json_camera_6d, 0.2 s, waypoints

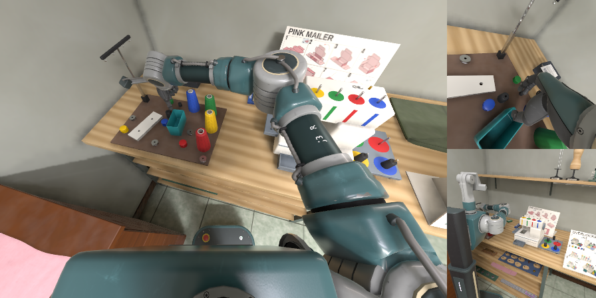R -230 -198 630, 0 52 86, -34 -80 49, 46, tips 15 16 124, 24 77 125, 6 78 125, -10 40 66, -21 39 60. Base. Head 0 59. Camera 541, 0 -51 -86
{"arm": {"position": [-0.230, -0.198, 0.630], "rotation": [-0.939, 0.295, -0.174, -0.343, -0.803, 0.488], "gripper": 0.046, "thumb": [0.015, 0.016, 0.124], "index": [0.024, 0.077, 0.125], "middle": [0.006, 0.078, 0.125], "ring": [-0.010, 0.040, 0.066], "little": [-0.021, 0.039, 0.060]}, "base": [0.000, 0.000, 0.000], "head": [-0.001, 1.027]}

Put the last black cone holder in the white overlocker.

{"arm": {"position": [-0.251, -0.193, 0.646], "rotation": [-0.939, 0.294, -0.177, -0.343, -0.805, 0.484], "gripper": 0.046, "thumb": [0.015, 0.015, 0.124], "index": [0.024, 0.077, 0.125], "middle": [0.006, 0.078, 0.125], "ring": [-0.010, 0.040, 0.066], "little": [-0.021, 0.039, 0.059]}, "base": [0.000, 0.000, 0.001], "head": [-0.001, 1.027]}
